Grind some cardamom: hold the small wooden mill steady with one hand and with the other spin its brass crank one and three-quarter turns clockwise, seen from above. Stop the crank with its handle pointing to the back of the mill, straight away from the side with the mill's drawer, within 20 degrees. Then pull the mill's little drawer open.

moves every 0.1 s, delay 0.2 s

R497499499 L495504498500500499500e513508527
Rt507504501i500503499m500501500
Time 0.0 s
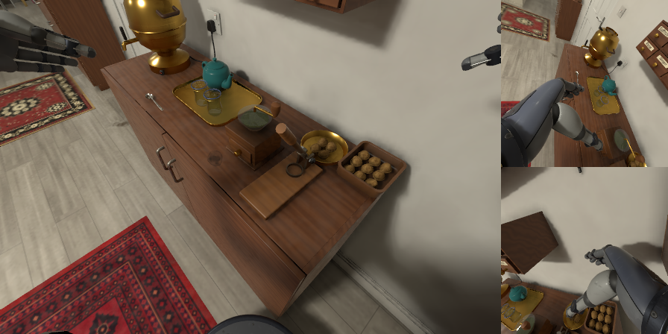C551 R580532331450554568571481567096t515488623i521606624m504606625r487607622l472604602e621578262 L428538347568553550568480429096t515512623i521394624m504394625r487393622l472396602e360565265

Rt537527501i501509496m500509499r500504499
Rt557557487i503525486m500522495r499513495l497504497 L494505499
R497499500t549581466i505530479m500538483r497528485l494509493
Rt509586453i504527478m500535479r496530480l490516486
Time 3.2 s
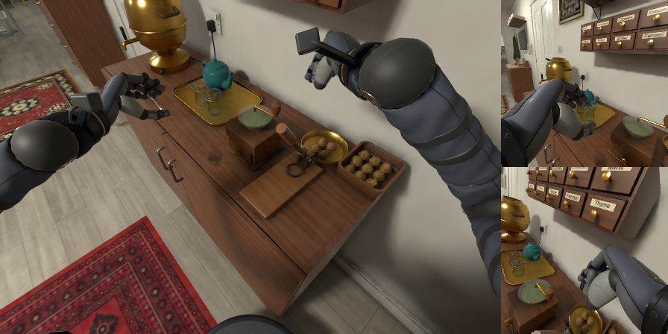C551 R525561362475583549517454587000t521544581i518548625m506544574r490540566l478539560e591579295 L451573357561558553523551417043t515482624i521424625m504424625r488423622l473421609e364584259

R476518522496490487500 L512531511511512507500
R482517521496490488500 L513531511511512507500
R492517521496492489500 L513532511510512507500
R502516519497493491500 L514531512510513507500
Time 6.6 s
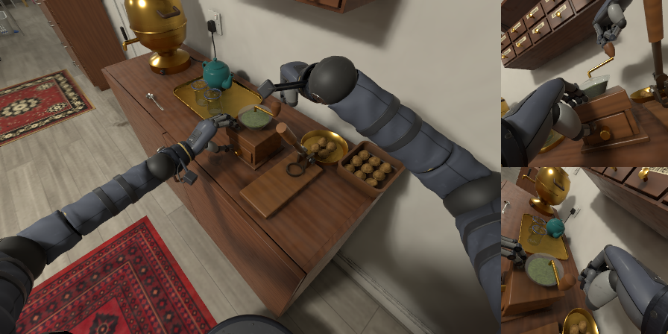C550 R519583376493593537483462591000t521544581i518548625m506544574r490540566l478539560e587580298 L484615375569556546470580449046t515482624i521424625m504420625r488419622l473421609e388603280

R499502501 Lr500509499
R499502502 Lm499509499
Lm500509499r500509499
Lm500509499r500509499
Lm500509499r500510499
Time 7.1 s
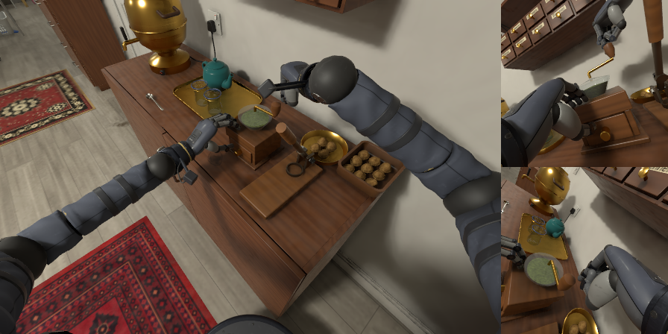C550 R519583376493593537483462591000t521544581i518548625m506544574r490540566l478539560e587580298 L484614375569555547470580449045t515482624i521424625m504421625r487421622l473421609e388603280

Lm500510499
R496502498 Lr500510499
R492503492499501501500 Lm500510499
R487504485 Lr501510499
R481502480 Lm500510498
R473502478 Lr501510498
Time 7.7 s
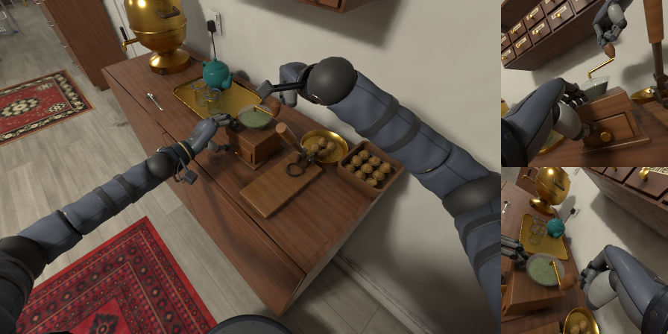C550 R517583374493593537484463591000t521544581i518548625m506544574r490540566l478539560e586581299 L484614375569555547470581449045t515482624i521424625m504422626r487422622l473421609e388603280

R465502481 Lm500510498r500510498
R459503488e483500507
R456503497 Lm500510498r500510498
R456504507i500498499
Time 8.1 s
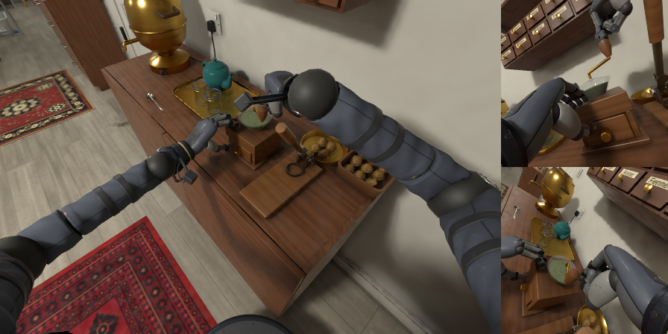C550 R505584365492593537484463591000t521544581i517549625m506544574r490540566l478539560e577582302 L484614376569555547470581449044t515482624i521424625m504423626r487423622l473421609e388603280

R459504518 Lm501510497r501511498
R465504527
R473503534 Lm501511497
R482502539i499502501
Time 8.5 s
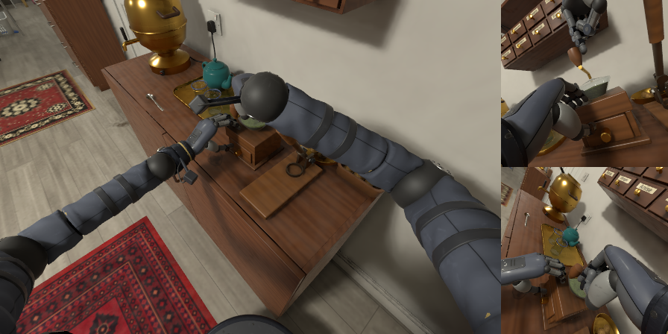C550 R488585369493593536484463592000t521544581i518545623m506544574r490540566l478539560e561580307 L484614376569555547470581449044t515482624i521424625m504423626r488423622l473421609e389603280

R492502542e497489504 Lm500511497r500511498
R503501542
R513501541i499502501
R522501537i499503501
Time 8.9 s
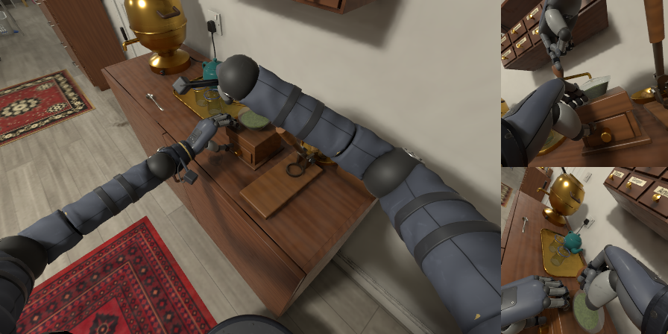C550 R482585386493593536484464592000t521544581i518546624m506544574r490540566l478539560e553575310 L484614376569555547470581449044t515482624i521424625m505423625r488423622l473421609e389603280

R530502530
R536501522i499503501 Lm499511497
R540500513
R541498502e543502492 Lr500511498
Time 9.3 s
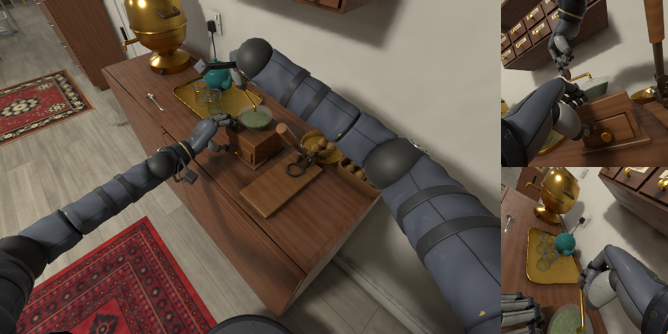C550 R493585400493593536484463592000t521544581i517547624m506544574r490540566l478539560e558573310 L484614376569555547470581449044t515482624i521424625m504423625r488423622l473421609e389603280

R540497492
R537497482 Lm500511497
R531499473
R523501466
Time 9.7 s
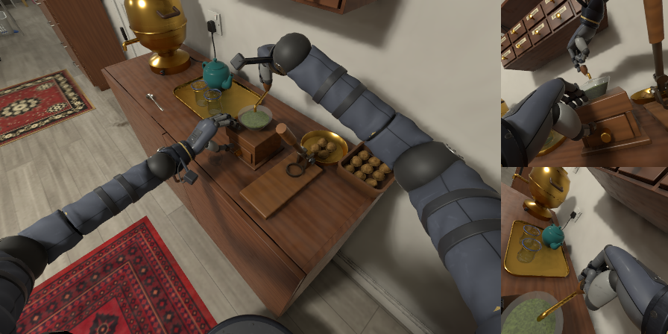C550 R511584400493593537484462591000t521544581i517550625m506544574r490540566l478539560e573575306 L484614376569555547470581449044t515482624i521424625m504424625r487423621l473421609e389603280

R514502461i500498499
R504502459
R493503459e524506485
R483504461i500495499 Lr501511498
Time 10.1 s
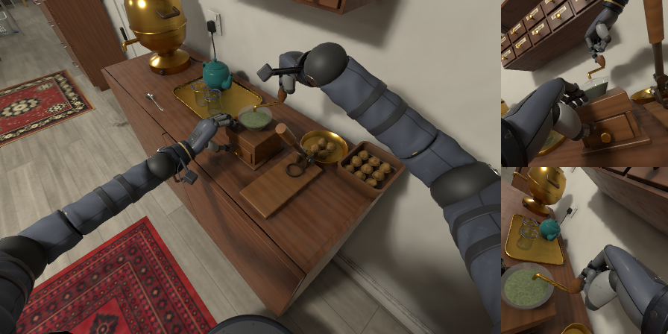C550 R520583384492592537484462591000t521544581i517550625m506544574r490540566l478539560e586579299 L484614376569555547470581449044t515482624i521424625m504424625r487423621l473421609e388603280

R474503466i500496499
R466502473i501495499
R460503480i500497499
R457503490 Lm501511497
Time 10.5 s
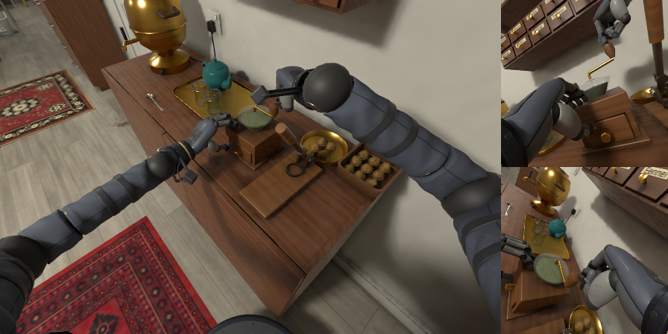C550 R513583368492593537484462591000t521544581i517549625m506544574r490540566l478539560e583581300 L484614376569555547470581449044t515482624i521424625m504424625r487423621l473421609e388603280

R456504500
R457504510e477496509
R460504520
R467503528i500501500
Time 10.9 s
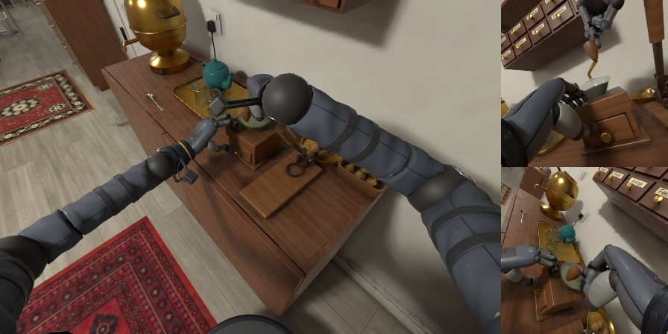C550 R495584365493593536484463591000t521544581i517546624m506544574r490540566l478539560e568581306 L484614376569555547470581449044t515482624i521424625m504424625r488423621l473421609e389603280

R475503535 Lm500511498
R484502540i499503501
R494502542i499504501
R504502542
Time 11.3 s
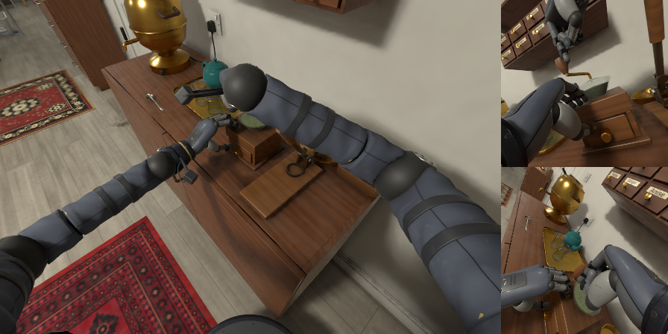C550 R483585378493593536484463592000t521544581i518545623m506544574r490540566l478539560e556577309 L484614376569555547470581449044t515482624i521424625m505424625r488423621l473421609e389603280

R515501541e511491502 Lm499511497
R524501536e519492501
R532502529501500500500i498506502
R536501520i500501500
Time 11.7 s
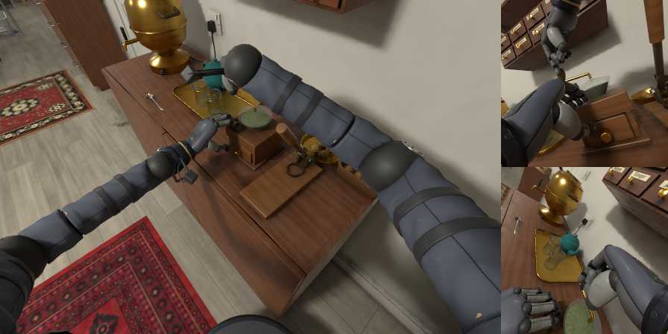C550 R486585395493593536484463592000t521544581i518546623m506544574r490540566l478539560e554572311 L484614376569555547470581449044t515482624i521424625m504424625r488423621l473421609e389603280

R537500510i499504501
R534499502i500496499
R528499496i501495499
R521499494i501493498
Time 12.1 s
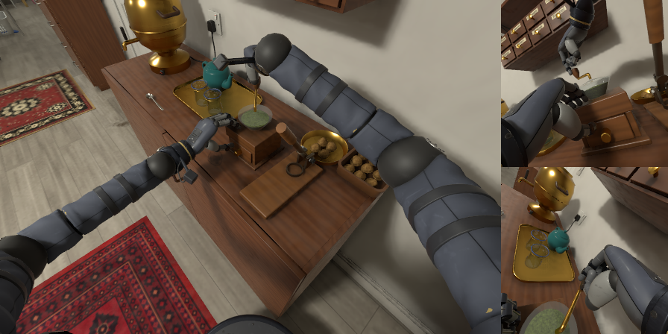C550 R502584402493593537484463591000t521544581i517550624m506544574r490540566l478539560e564572309 L484614376569555547470581449044t515482624i521424625m504424625r487423621l473421609e389603280

R514499493
R506500495i501495497
R499501499
R493498501i501497498
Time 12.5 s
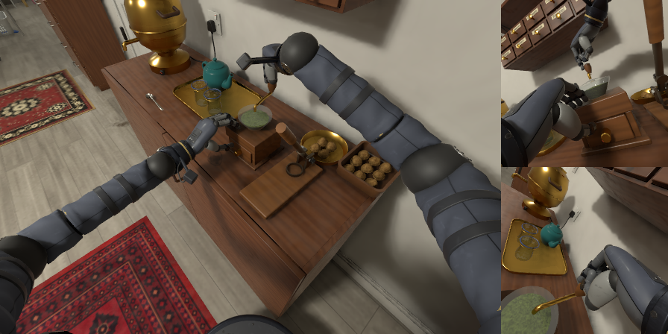C550 R511583400493593537484462591000t521544581i518544623m506544574r490540566l478539560e571574307 L484614376569555547470581449044t515482624i521424625m504424625r487423621l473421609e388603280

R490490500 Lm500511497r500511499
R488484496i499503502
R487481488i499506503e506490501
R486484482i499505503e510492499
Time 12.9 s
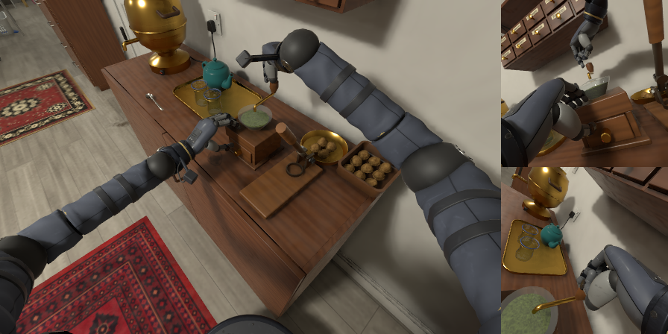C550 R508580399493593537484463591000t521544581i519541621m506544574r490540566l478539560e569571308 L484614376569555547470581449044t515482624i521424625m504424625r487423622l473421609e388603280

R488489480 Lr501511498
R491495484i499501501
R495499492
Lm501511497
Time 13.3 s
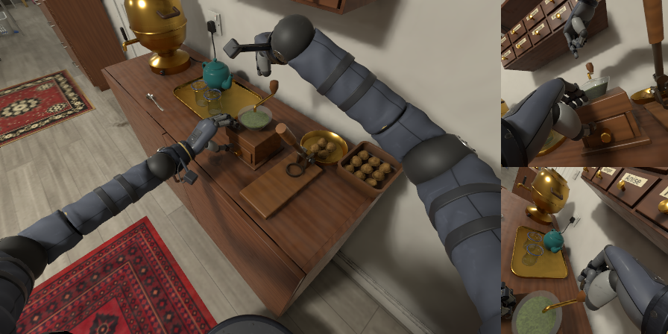C550 R504573392493593537484462591000t521544581i518547624m506544574r490540566l478539560e569569309 L484614376569555547470581449044t515482624i521424625m504424625r487423622l473421609e389603280

hold
hold
R503500492502498501500 L492504495496499501500m500510498
R508499481506495502500 L487496492495498500500m500506499r500506499l500503500
R513498470509493502500 L483493489492495496500t500495500i500503500m499501500r500502500l500506500
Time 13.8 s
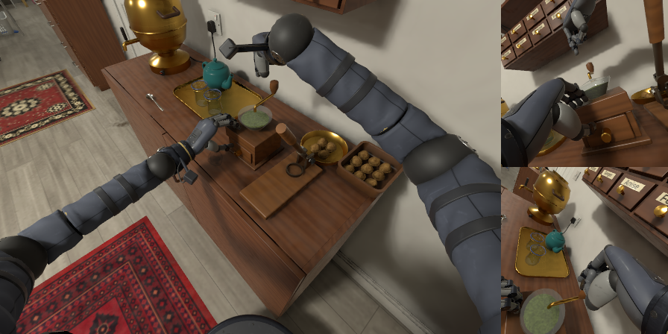C550 R503573390493593537484462591000t521544581i517546624m506544574r490540566l478539560e571570308 L484614375569555547470580449044t515482624i521424625m505424625r488424622l473421609e388603279

R516496462511491503500 L484493487490492493500t500493499i500504499r499501500
R518495457513490504500 L488497488489490492500t500491499i500505499m500498500r500499500l500499500
R520495455513491504500 L492502490489489492500t500492499i500505500m500501500r500501500l500499500
R518496458511492503500e552511459 L494505491488489491500t500501501i500500501m500500501r500499500
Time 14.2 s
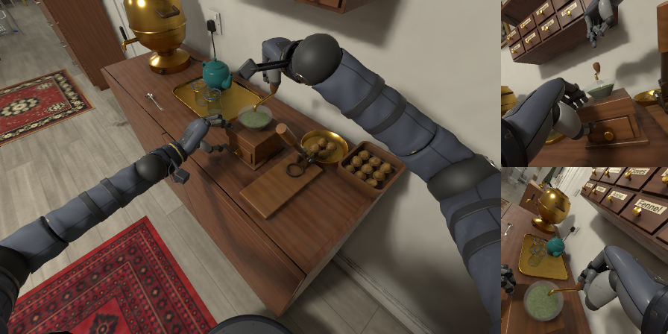C551 R510571377484586549476448582000t521544581i517546624m506544574r490540566l478539560e588578298 L478611371568557546480575438035t515477624i521427625m504427625r488428621l472427609e384605271

R515497463508493502500 L495506492488489491500t500497500i500502500m500502500r500500501l500501500e523525489
R511498471505495502500 L495506492489488491500t500505501i500499500m500501500l500501500e526525490
R507498478503496501500 L495506492489488492500t500503500i500501500r500501500l500502500e530525491
R503500487 L497508493489488492500i500499500m500501500l500501500e533525492
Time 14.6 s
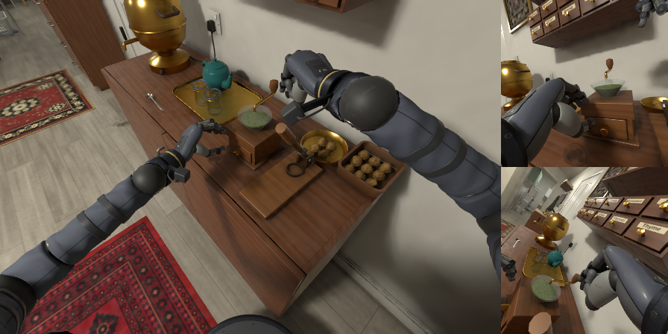C551 R518568360474576559470435570000t521544581i517546624m506544574r490540566l478539560e602582286 L476612367568556547500564423029t515473624i521430625m504428625r488428622l472425609e389614262

L499508494489488492500t500501500e537524494
R497502499500500500500 L499508495489488492500
R497501500 L500508495489488493500
L501508495489488493500
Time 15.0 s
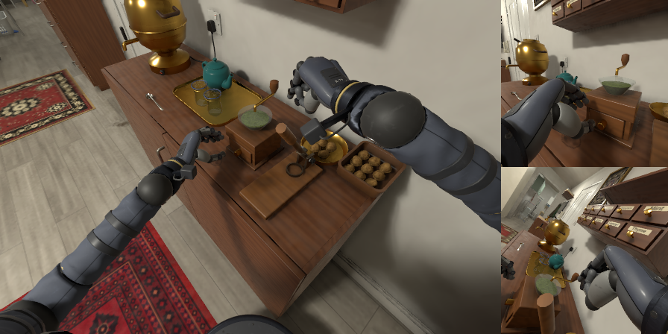C551 R520568356472575560469434568000t521544581i517546624m506544574r490540566l478539560e605582283 L475615365566556550522549416033t515477624i521429625m504429625r488429622l472427609e400623256

L502508495489487493500
L502509496489487493500
L502509496489488493500
L502509496489488493500e538507506
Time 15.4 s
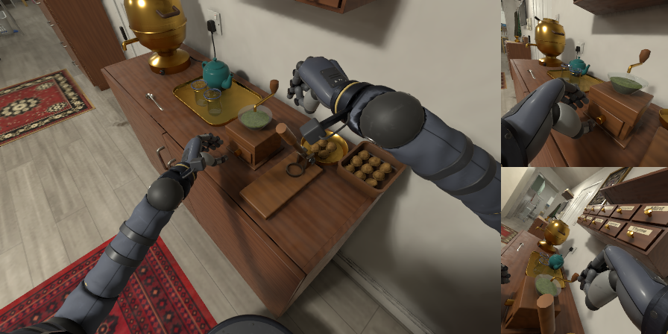C551 R519568356472575560469433568000t521544581i517546624m506544574r490540566l478539560e605582283 L476618363562558552542531415033t515477624i521429625m504430625r488429622l472427609e415630251

L503509497490488493500e531504512
L505508501491489493500e526501518
L507509504491490494500e524499522
L508509507492491495500e520497525
